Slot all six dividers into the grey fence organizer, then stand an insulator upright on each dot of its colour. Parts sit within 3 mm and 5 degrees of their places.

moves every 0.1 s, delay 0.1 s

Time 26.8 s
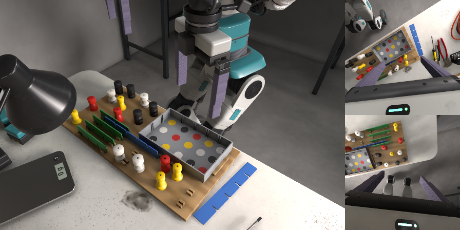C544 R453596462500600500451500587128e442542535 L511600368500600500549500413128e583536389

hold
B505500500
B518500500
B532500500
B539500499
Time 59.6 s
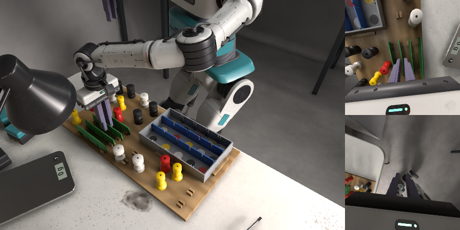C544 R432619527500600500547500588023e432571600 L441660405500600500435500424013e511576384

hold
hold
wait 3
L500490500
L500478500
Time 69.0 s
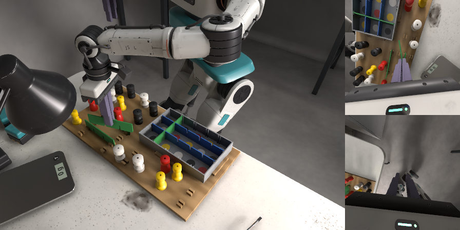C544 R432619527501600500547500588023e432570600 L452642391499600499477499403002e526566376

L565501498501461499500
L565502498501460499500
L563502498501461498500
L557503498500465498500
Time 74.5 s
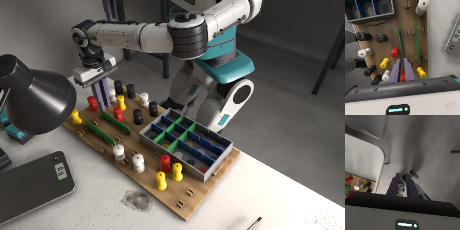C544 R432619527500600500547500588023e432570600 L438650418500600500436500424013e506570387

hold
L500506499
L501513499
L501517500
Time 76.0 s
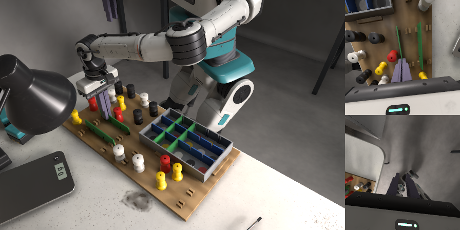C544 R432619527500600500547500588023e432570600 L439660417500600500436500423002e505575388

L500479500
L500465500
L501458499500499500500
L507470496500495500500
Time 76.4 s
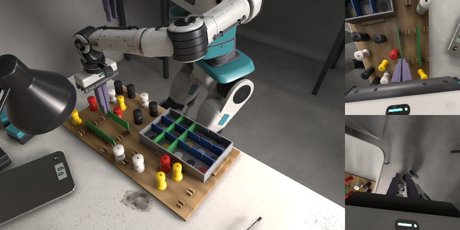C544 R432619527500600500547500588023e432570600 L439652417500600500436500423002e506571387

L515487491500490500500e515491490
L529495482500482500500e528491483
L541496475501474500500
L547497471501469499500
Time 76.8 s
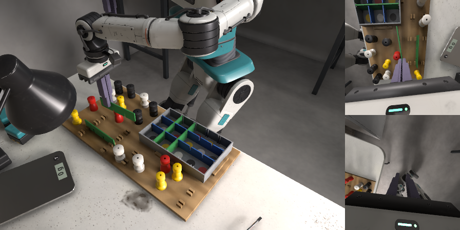C544 R432619527501600500547500588023e432570600 L446643413499600499449499414002e514566382

L549498469500467499500
L550499469500467499500
L550499469500467499500
L550500469500467499500e557502493
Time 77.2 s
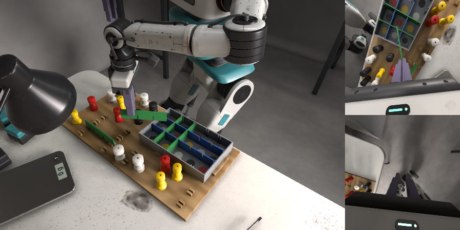C544 R432619527501600500547500588023e432570600 L467642400499600500495500400002e537566373

L550501469500468499500e556502498
L550502469500468499500e555503503
L549503470500468499500
L544502473500471499500
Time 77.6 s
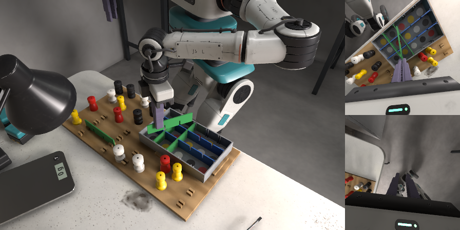C544 R432619527501600500547500588023e432570600 L489642386499600500544500410002e563567372

L538503476500475499500
L527505483500482499500
L516505490500489499500
L507505495
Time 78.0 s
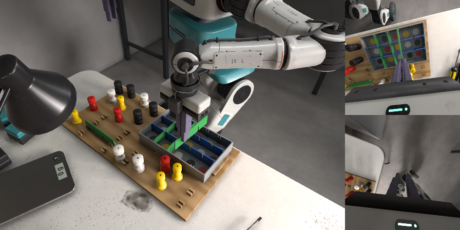C544 R432619527500600500547500588023e432570600 L505644376500600501574501433002e580571376

L502506498
L500504500499500500500
hold
hold
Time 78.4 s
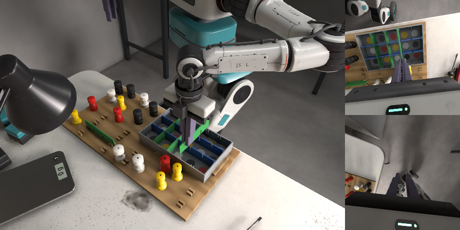C544 R432619527500600500547500588023e432570600 L507646374500600500577500436002e582572376

hold
L500506500
L500511501
L500512501
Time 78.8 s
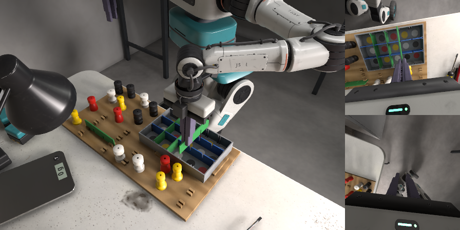C544 R432619527500600500547500588023e432570600 L507647375500600500577500436002e582572376

L500511500
L500514500
L500517500
L500516500
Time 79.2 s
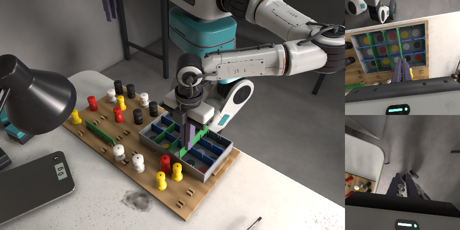C544 R432619527500600500547500588023e432570600 L507653375500600500577500436002e581573376

L500514500
L500510500
L500506500
hold
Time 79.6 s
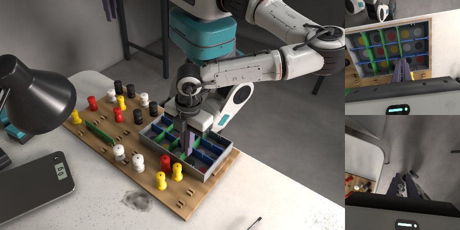C544 R432619527500600500547500588023e432570600 L507659375500600500577500436002e580573376

hold
L500501500500500500511
hold
hold
hold
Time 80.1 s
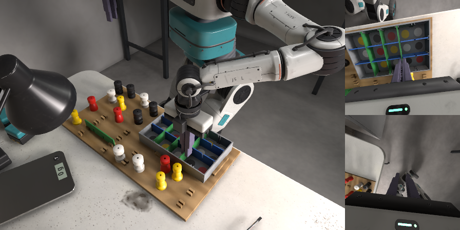C544 R432619527500600500547500588023e432570600 L507659375500600500577500436002e579573375

L500499500
L500493500
L500486500
L500477499
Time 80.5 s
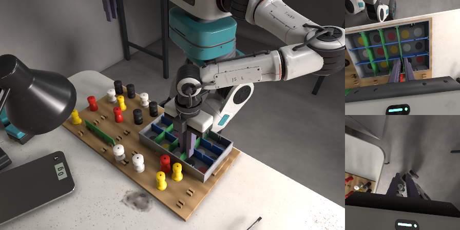C544 R432619527500600500547500588023e432570600 L507658375500600500577500436013e580573376

L498472500500501500500
L491479503500505500500
L481488507500512500500
L464493512500523500500e463491489
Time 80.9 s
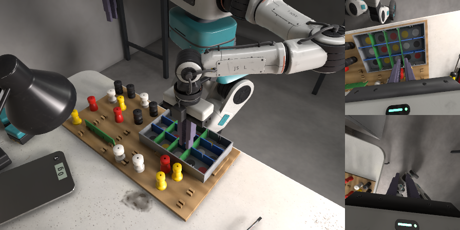C544 R432619527500600500547500588023e432570600 L505648375500600500575500433013e580572376

L449494516500532500500e447487488
L441496519500536500500e439490490
L439497520500538500500e436494496
L438499521501539500500e435495502
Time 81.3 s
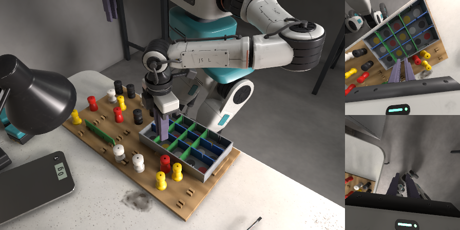C544 R432619527500600500547500588023e432570600 L485645382500600500539499408013e559568371

L438500520500539500500e436499508
L438501521500539501500e440500513
L439503520500539501500e443503518
L444504518500535501500e449505521
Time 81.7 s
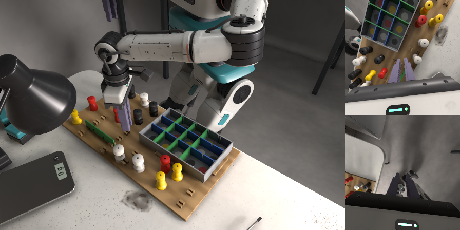C544 R432619527500600500547500588023e432570600 L458645391501600500481500402013e530567375

L453505515500530501500e456504522
L467506510500522501500
L480507506500513501500
L491507502
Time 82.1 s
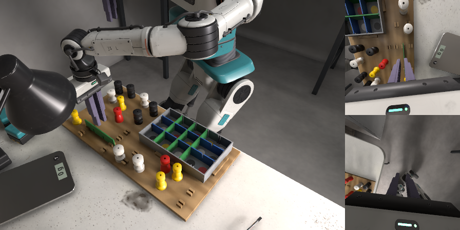C544 R432619527500600500547500588023e432570600 L438647398501600500440501420013e510569384

L497506500499501501500
hold
L500502500500500501500
hold
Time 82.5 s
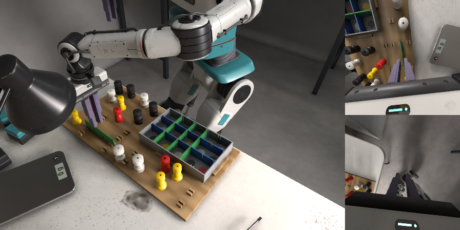C544 R432619527500600500547500588023e432570600 L435650399501600500436500423013e508570386

hold
L500506499
L500512499
L501516500
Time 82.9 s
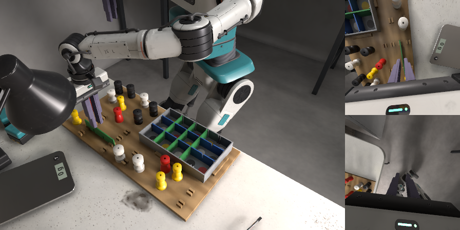C544 R432619527500600500547500588023e432570600 L435651399500600500436500423013e508571385

L500517500
L500516500
L500513500500500500487
L500508500
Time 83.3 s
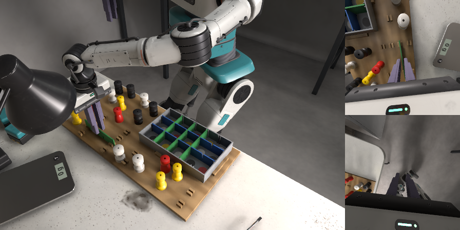C544 R432619527500600500547500588023e432570600 L435658399500600500436500423013e508575386

L500504500
hold
hold
hold
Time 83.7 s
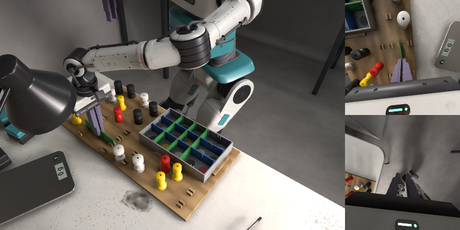C544 R432619527500600500547500588023e432570600 L435661399500600500436500423002e508576386

hold
hold
L500490500
L500478500
Re500501500 L500465500e502481498
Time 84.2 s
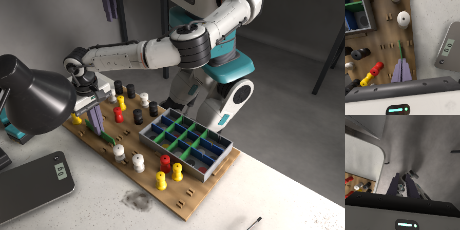C544 R432619527500600500547500588023e432570600 L436659399500600500436500423002e508575386

L502459500500501500500e502477498
L509470498500505499500
L519486495500510499500
L536496490501519500500
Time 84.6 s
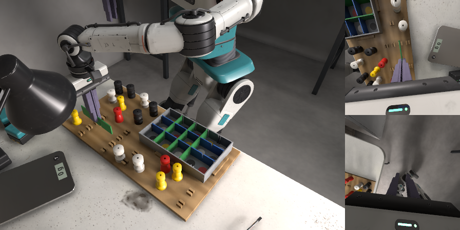C544 R432619527500600500547500588023e432570600 L437644398500600500433500425002e510567384

L551496486501527500500
L560497483500530500500
L563498483500532499500
L564499483500533499500
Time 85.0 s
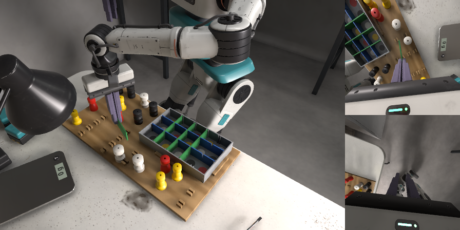C544 R432619527501600500547500588023e432570600 L457642392499600500411499454002e530567375

L564500483500533499500
L564500483500533499500
L563501483500533499500
L563501483500533499500
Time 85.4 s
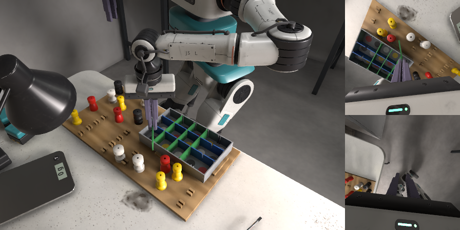C544 R432619527501600500547500588023e432570600 L485642385499600500400499502002e560569371

L563502483500533498500
L557503485500530499500
L548504487500525499500
L534505491500518499500
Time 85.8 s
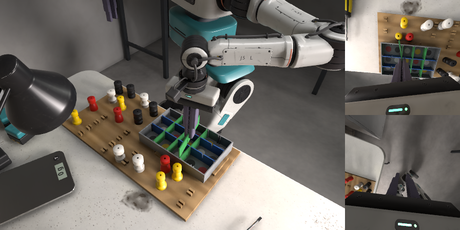C544 R432619527501600500547500588023e432570600 L512643378499600500413499549002e587572379

L520505494500511499500e516505511
L509505497500505499500e506504505
L503506499e501502501
hold
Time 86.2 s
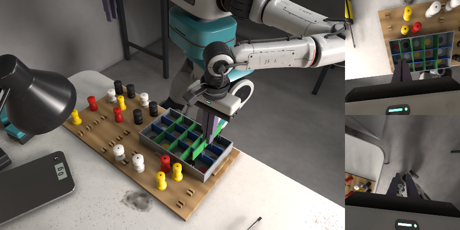C544 R432619527501600500547500588023e432570600 L522645375500600500423500564002e597574384

hold
hold
L499506500
L499512500
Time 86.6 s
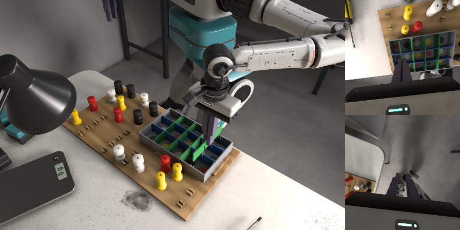C544 R432619527500600500547500588023e432570600 L522646375500600500423500564002e597574384

L499513500
L499512500
L500514500
L500517500
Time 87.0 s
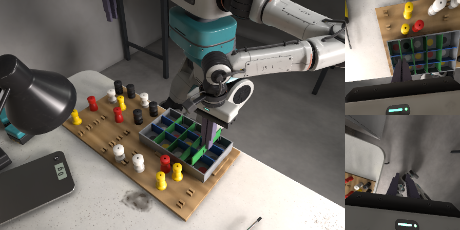C544 R432619527500600500547500588023e432570600 L522651375500600500423500564002e596574383

L500516500
L500514500
L500510500
L500506500
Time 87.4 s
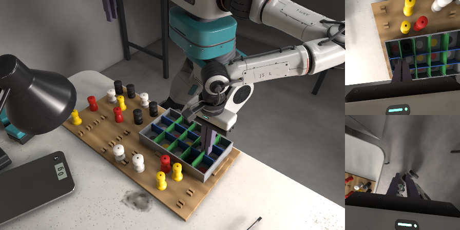C544 R432619527500600500547500588023e432570600 L522658375500600500423500564002e594574383

hold
hold
L501500500500500500511
hold
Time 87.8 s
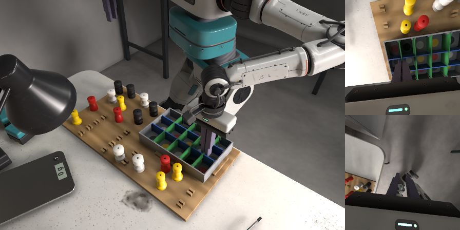C544 R432619527500600500547500588023e432570600 L522660375500600500423500564002e594574383

hold
hold
L500499500
L499493500
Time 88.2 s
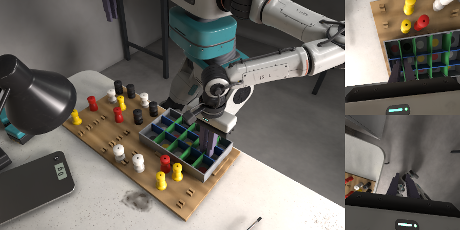C544 R432619527500600500547500588023e432570600 L522660375500600500423500564013e594574383

L499486500
L500477500
L499472499500499500500
L493478495500494500500
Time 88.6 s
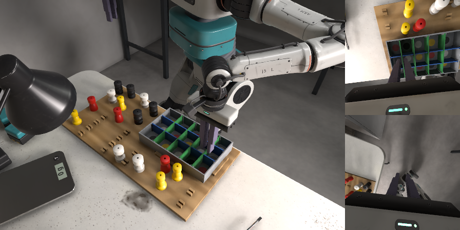C544 R432619527500600500547500588023e432570600 L522652375500600500423500564013e596573383

L485487490500487500522
L472491481501476500500
L462493472500466500500
L456497468500461499500e452493480
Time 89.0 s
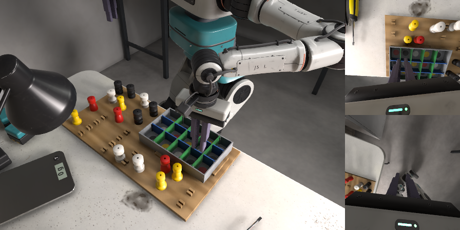C544 R432619527500600500547500588023e432570600 L513646368500600500408500540013e589573380

Re501498501 L454500467500460500500e450491483
L457503469499462500500e453494488
L464505474499467500500e460497492
L475507481499477500500e472499496
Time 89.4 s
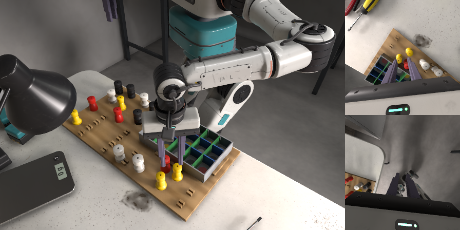C544 R432619527500600500547500588023e432570600 L494646355501600501401501483035e568570372

L485508488499487501500
L493508495499494501500
L498507499
hold
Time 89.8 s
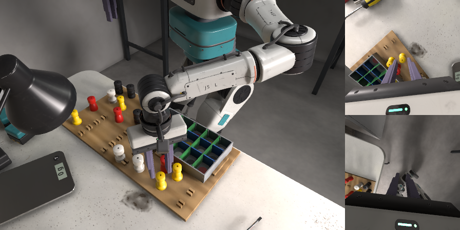C544 R432619527500600500547500588023e432570600 L488649351500600501406500465035e559570371

hold
hold
L500504500
L500509500
L501512500
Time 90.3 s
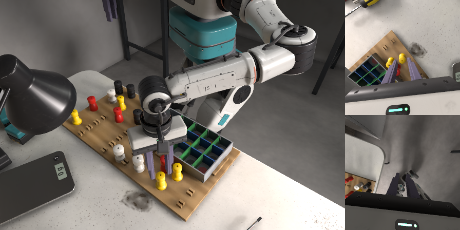C544 R432619527500600500547500588023e432570600 L488651351500600500406500466035e559570371

L500511500500500500465
L500508500
L500504500
hold
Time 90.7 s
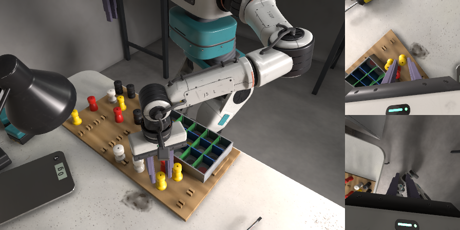C544 R432619527500600500547500588023e432570600 L488655351500600500406500466027e558572371

L500501500
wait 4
L500491500
L500479500
L500464500
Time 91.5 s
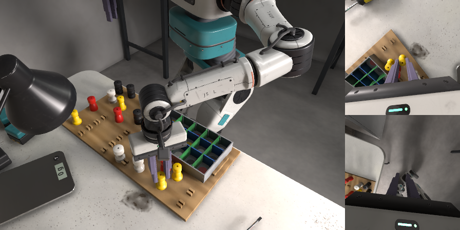C544 R432619527500600500547500588023e432570600 L488654351500600500406500466023e559571371

L500457502
L500467507
L501484515
L502492527e506495501
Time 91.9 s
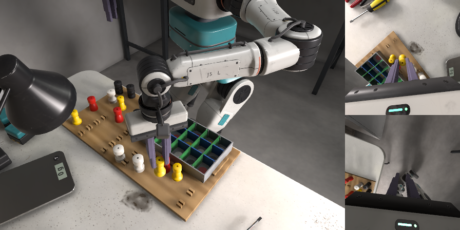C544 R432619527500600500547500588023e432570600 L488638352500600500406500466023e561568371

L503494539e508496501
L504496546e507499501
L504499547e506500501
L503502543e502501500
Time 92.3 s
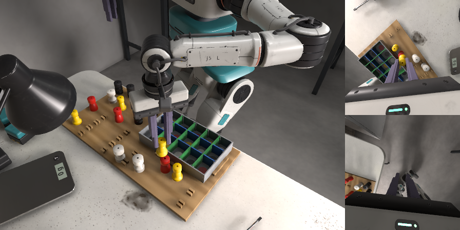C544 R432619527500600500547500588023e432570600 L489635368500600499406500466023e564567372

L503503537
L503505526
L501507516
L500508507
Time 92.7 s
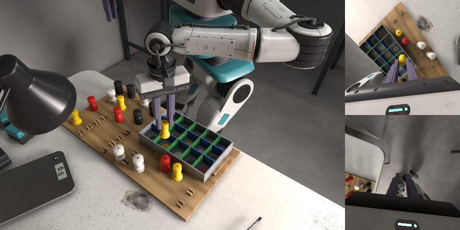C544 R432619527500600500547500588023e432569600 L491637383500600500406500466023e565567372

L500507502
hold
hold
hold
